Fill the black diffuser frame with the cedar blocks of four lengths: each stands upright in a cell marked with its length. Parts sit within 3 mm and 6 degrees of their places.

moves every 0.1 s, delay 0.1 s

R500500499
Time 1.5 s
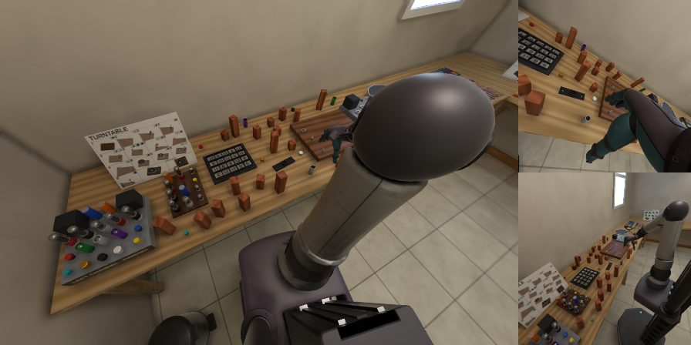C555 R572629367500600500477500597096t515488623i521606624m504606625r487607622l472604602e540530281

hold
Ri501500500r500489501l500498501
Ri502500500m501500500r500458494l502476507
Ri502500500m502500500r502437467l506446496
Rm502500500r503451448l507440468
Rl505463455
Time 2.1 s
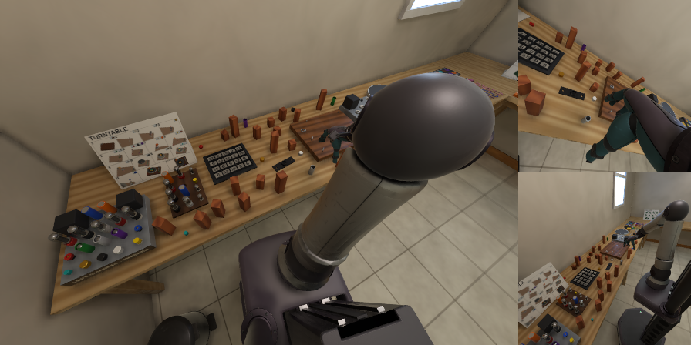C555 R572629367500600500477500597096t515488623i523605624m505606625r489549601l476561605e540530281

Rl501490466
Rl500500486
Rr500500495l500501494
R500497499
R500491499e500492500
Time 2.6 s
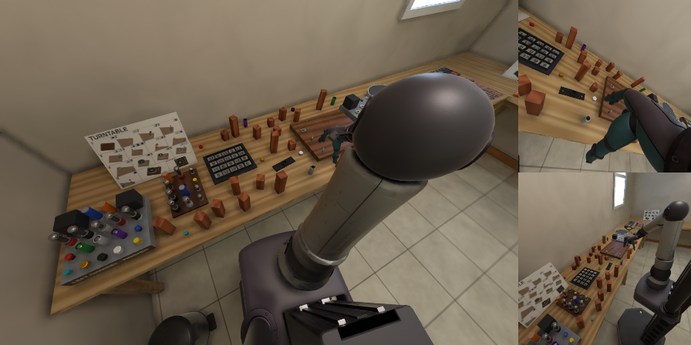C555 R572629367500600500477500597096t515488623i523606624m506606625r490540568l478539561e540530281

R500482499e500483500
R500473500e500475499
R500466500e499472498
R501467499e499471498
R501468499e499471499
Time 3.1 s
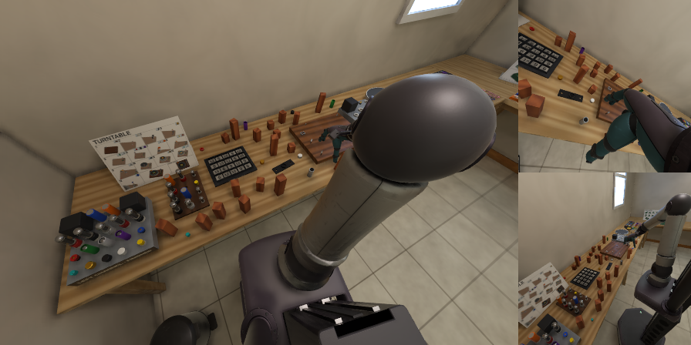C555 R572628367500600500477500597096t515488623i523606624m506606625r490540566l479539560e539531280

R501470499e500471500
R500471499e500471500
R500471499e500471500
R500473499e500471501
R500477499e502472503
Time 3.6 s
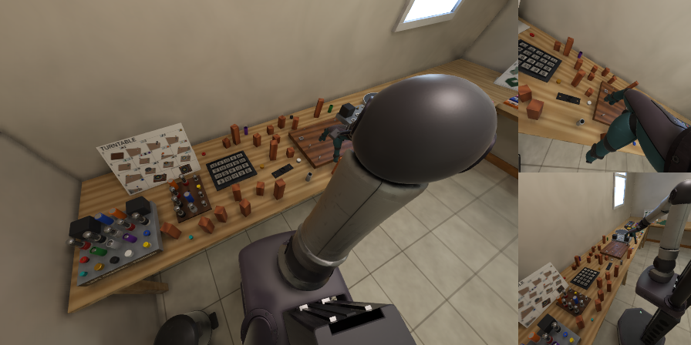C555 R572628367500600500477500597096t515488623i523606624m506606625r490540566l479539560e539530280

R500485499e502480503
hold
hold
hold
hold
B501499500
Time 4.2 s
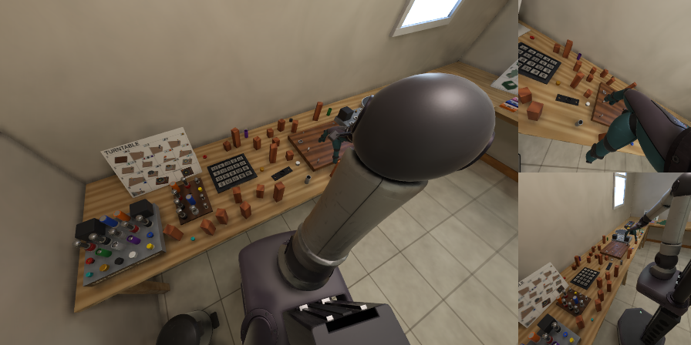C555 R572629367500600500477500597096t515488623i523606624m506606625r490540566l479539560e540529280

B505495500
B511488500
B518481500
B525474500
B531468499
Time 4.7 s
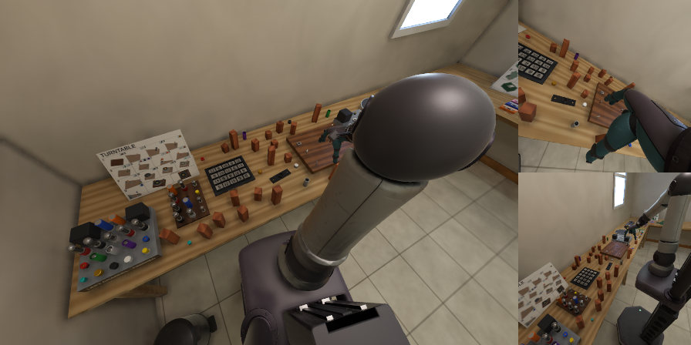C555 R572629367500600500477500597096t515488623i523606624m506606625r490540566l479539560e539529280

B535463499
B539459499
B542455500
B545452500
B546451500
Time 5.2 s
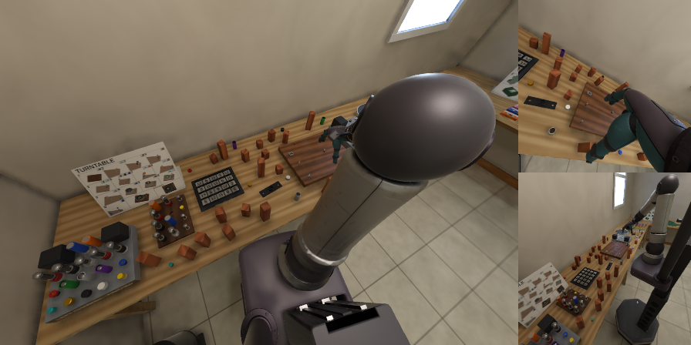C555 R572629367500600500477500597096t515488623i523606624m506606625r490540566l479539560e538529278

B547451499
B546452499
B545453499
B542456500
B539459500
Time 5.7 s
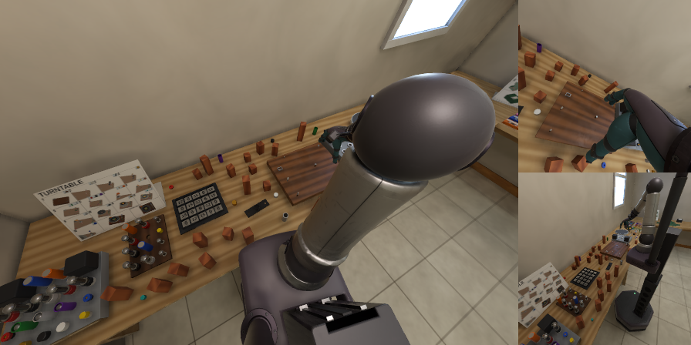C555 R572629367500600500477500597096t515488623i523606624m506606625r490540566l479539560e538530277

B534463499
R499499498 B530469499
B524475500
B518481500
B511488500
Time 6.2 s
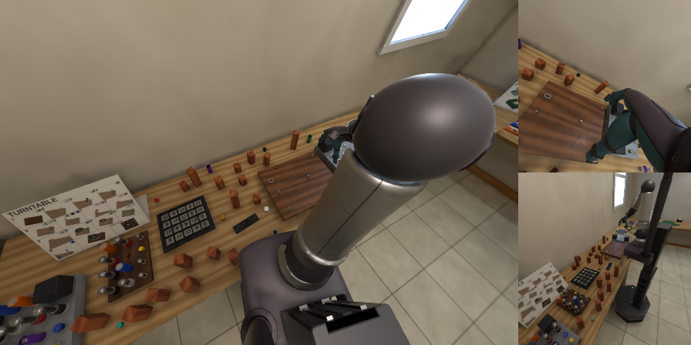C555 R572629367500600500477500597096t515488623i523606624m506606625r490540566l479539560e538530278

hold
hold
hold
hold
hold
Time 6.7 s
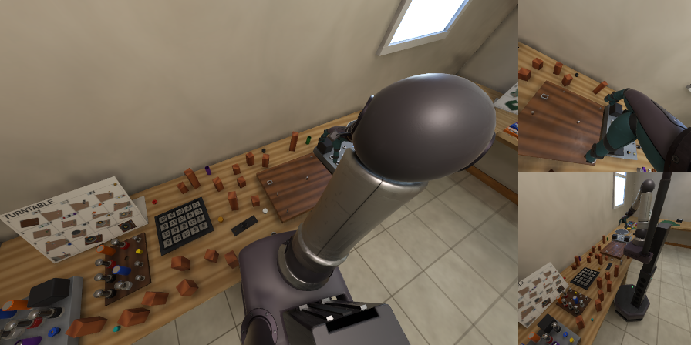C555 R572629367500600500477500597096t515488623i523606624m506606625r490540566l479539560e540529281

hold
hold
hold
R511502500500502500500t500504501i500494501m500495500
R525506501500504499500t500512501i500485501m500488500
R544511503500507499500t500512501i500486501m500488500
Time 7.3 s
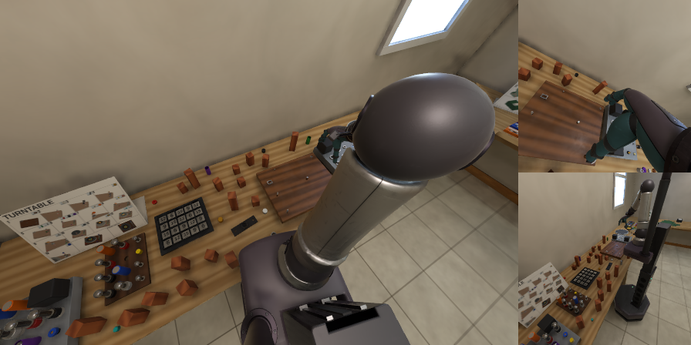C555 R572629367500600500478500597096t515489623i523604625m506605625r490540566l479539560e540530281

R558514504501510498500t500513500i501490500m500488500
R568517504501512498500t500505500m500495500
R573518504501514498500t500504500i500498500m500495500
R575519504500515498500t500507500i500497500m500497500r500500499l500500499
R575519504500516497500t500501500i500501500m501500500r500501500
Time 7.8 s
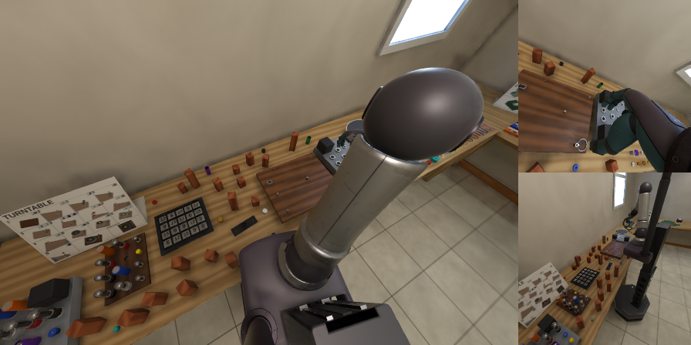C555 R594635369502600500491500600070t515504624i524588626m506590625r490540566l479539560e548533291

R575519504500517497500t499500500i500501500m500499500
R574518504500517496500t500498500i500501500
R574519504500517496500m500499500l501500501
R573519505500518496500
R572522505500518497500
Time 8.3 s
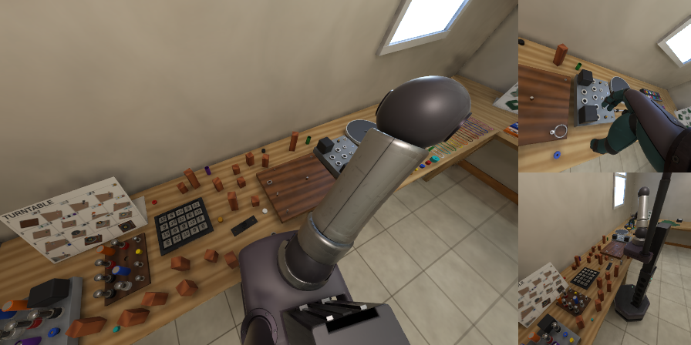C555 R624642371505600499513500599067t515506624i524588626m506588625r490541566l479539559e561541302

R571526505500518497500r500499500
R568533504499518497500
R563540504499518497500e531544531
R557548504499518496500e530547530
R550555503499517496500e528550529
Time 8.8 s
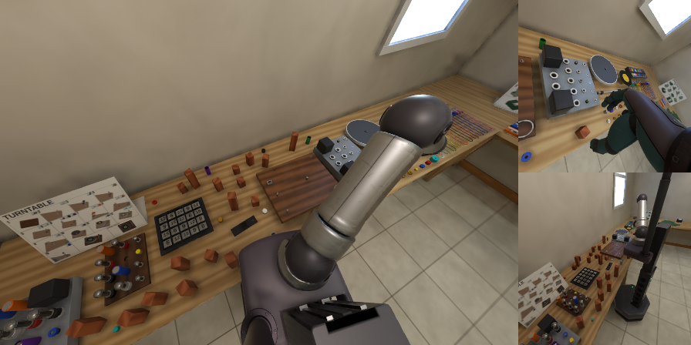C555 R652654373508600496537501593067t515506624i524588626m506588625r490540566l479539560e575555314

R542561503499517496500e526552527
R535566502499516497500e523555525
R526570502499516497500e519557524
R520573501499515497500e515559523
R513575501500514497500e510560523
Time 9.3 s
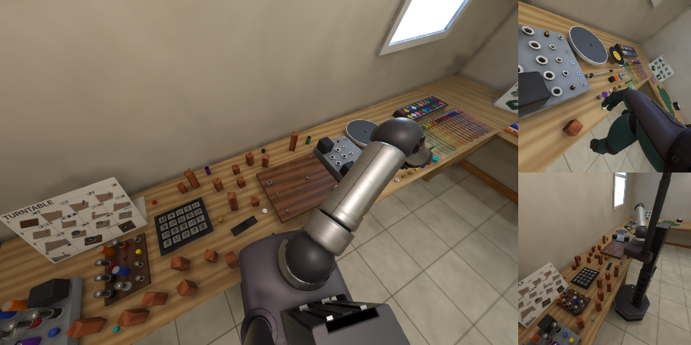C555 R668675375510599492556501583067t515506624i524588626m506588625r490540566l479539560e585576325

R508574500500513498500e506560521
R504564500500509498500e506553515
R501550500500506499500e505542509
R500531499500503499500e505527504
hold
